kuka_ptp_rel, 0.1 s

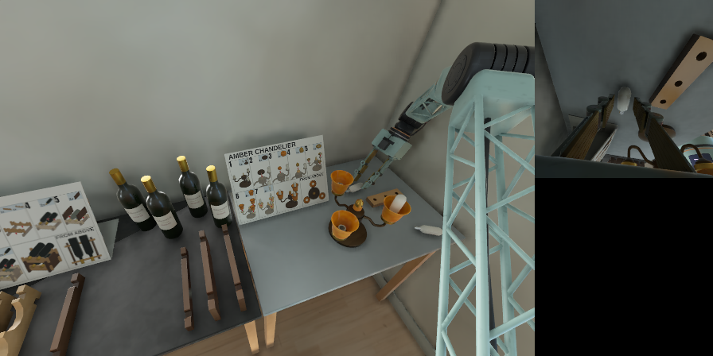R joints 6 64 66 20 75 31, 896 17 52, -35 36 -86, -73 -69 1, 48. Torso joints 146. Base. Camera 59 233 780, 69 20 -69, 28 -96 0

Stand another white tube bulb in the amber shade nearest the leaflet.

PTP_REL {A1 0.00, A2 0.27, A3 -0.06, A4 0.03, A5 -0.23, A6 -0.09}
